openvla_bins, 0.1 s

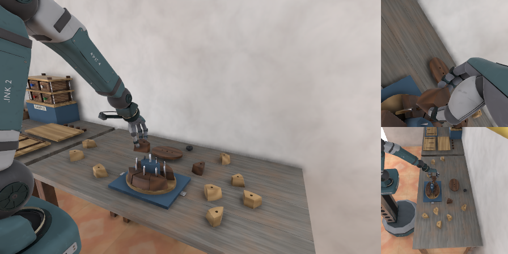R -209 60 823, 10 94 32, 15 -34 93, 39, tips 15 18 124, 24 72 125, 6 74 125. Base. Camera 514, 3 -94 -34

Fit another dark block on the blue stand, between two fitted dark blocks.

123 132 127 129 126 128 66 128 128 128 128 128 128 128 128 128 128 128 128
